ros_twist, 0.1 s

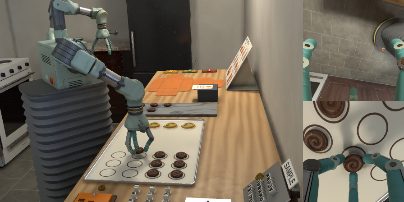R 75 -616 35, -1 0 -100, -73 68 0, 39, tips 0 -27 146, 24 15 146, -24 14 146. L 441 441 247, 0 0 -100, 0 -100 0, 142, tips 0 82 147, 71 -41 147, -71 -41 147. Base. Camera -541 -1781 651, 49 82 -31, 85 -53 -7

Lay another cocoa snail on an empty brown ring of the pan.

right_twist: {linear: {x: 0.000, y: 0.002, z: -0.049}, angular: {x: 0.00, y: 0.00, z: 0.00}}
right_gripper: {position: 0.025}
right_thumb: {thumb_x: 0.000, thumb_y: 0.000, thumb_z: 0.000}
right_index: {index_x: 0.000, index_y: 0.000, index_z: 0.000}
right_middle: {middle_x: 0.000, middle_y: 0.000, middle_z: 0.000}
left_twist: {linear: {x: 0.000, y: 0.000, z: 0.000}, angular: {x: 0.00, y: 0.00, z: 0.00}}
left_gripper: {position: 0.142}
left_thumb: {thumb_x: 0.000, thumb_y: 0.000, thumb_z: 0.000}
left_index: {index_x: 0.000, index_y: 0.000, index_z: 0.000}
left_middle: {middle_x: 0.000, middle_y: 0.000, middle_z: 0.000}
cmd_vel: {linear: {x: 0.000, y: 0.000}, angular: {z: 0.00}}
